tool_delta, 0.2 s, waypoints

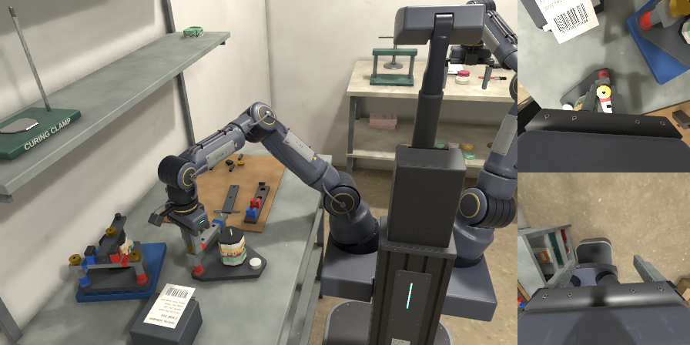R 632 487 1248, 0 100 0, 96 0 -27, 110. L -219 686 770, 0 100 0, -74 0 67, 24. Base. Camera 799, -4 53 85, 100 7 0

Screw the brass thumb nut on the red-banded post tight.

R500500500500500500500 L500500500500500553488 B500500500
